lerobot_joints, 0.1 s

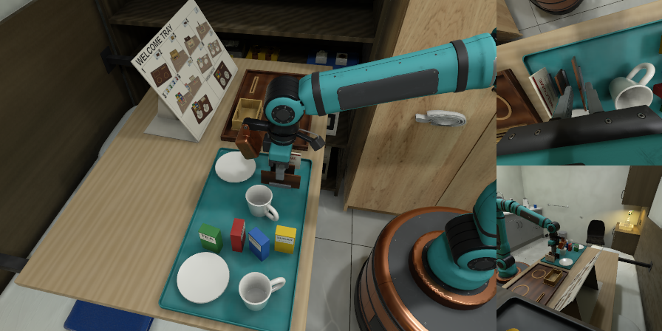R joints -7 0 108 0 72 5, 638 75 64, 0 0 -100, -5 100 0, 24. Camera 544 644 727, 20 -64 -74, -96 -27 -4
{"j1.pos": -7.4, "j2.pos": -0.1, "j3.pos": 107.9, "j4.pos": 0.1, "j5.pos": 72.1, "j6.pos": 4.6, "grip.pos": 22}

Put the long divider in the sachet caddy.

{"j1.pos": -7.4, "j2.pos": 0.2, "j3.pos": 109.3, "j4.pos": 0.0, "j5.pos": 70.3, "j6.pos": 4.6, "grip.pos": 22}
